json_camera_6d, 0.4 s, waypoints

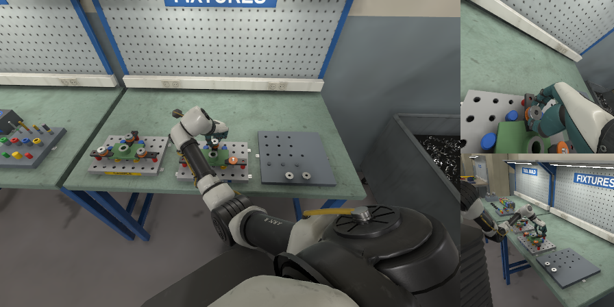R -65 -49 805, -2 64 77, 50 -66 56, 24, tips 16 27 124, 24 65 126, 5 66 125, -10 41 57, -22 41 52. Base. Head -30 50. Camera 1535, 0 -64 -77
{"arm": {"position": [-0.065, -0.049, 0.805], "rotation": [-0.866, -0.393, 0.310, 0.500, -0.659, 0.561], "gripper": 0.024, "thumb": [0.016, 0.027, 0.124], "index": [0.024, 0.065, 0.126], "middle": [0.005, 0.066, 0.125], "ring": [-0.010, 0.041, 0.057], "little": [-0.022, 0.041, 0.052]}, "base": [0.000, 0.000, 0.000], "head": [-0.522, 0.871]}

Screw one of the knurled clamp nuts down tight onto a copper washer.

{"arm": {"position": [-0.065, -0.049, 0.805], "rotation": [-0.268, -0.743, 0.614, 0.963, -0.203, 0.175], "gripper": 0.009, "thumb": [0.016, 0.040, 0.121], "index": [0.023, 0.058, 0.124], "middle": [0.006, 0.059, 0.123], "ring": [-0.010, 0.043, 0.056], "little": [-0.021, 0.041, 0.052]}, "base": [0.000, 0.000, 0.000], "head": [-0.522, 0.871]}
